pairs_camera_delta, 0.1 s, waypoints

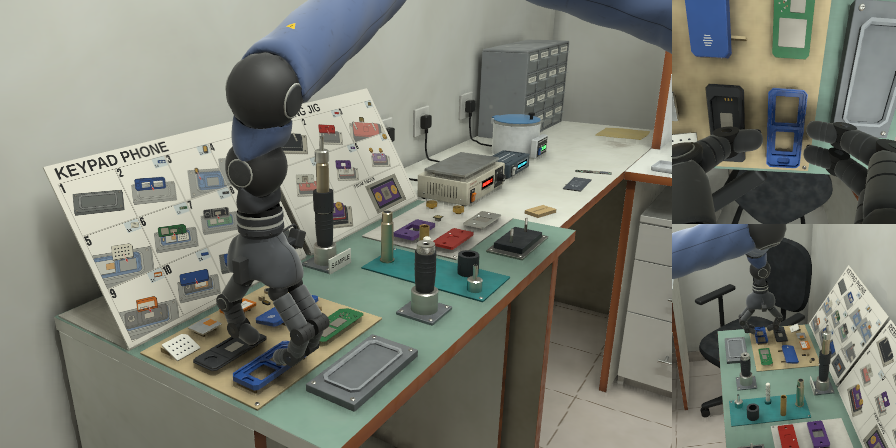R -91 174 900, 3 94 35, 80 19 -57, 46, tips 0 -35 159, 15 34 160, -15 34 160. Camera 508, -3 -94 -35

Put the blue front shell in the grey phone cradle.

position x=+0 y=+12 z=+2 rotation rx=-0.1 ry=-0.2 rz=-0.1 grip=-1 thumb thumb_x=+0 thumb_y=+0 thumb_z=+0 index index_x=+0 index_y=+0 index_z=+0 middle middle_x=+0 middle_y=+0 middle_z=+0
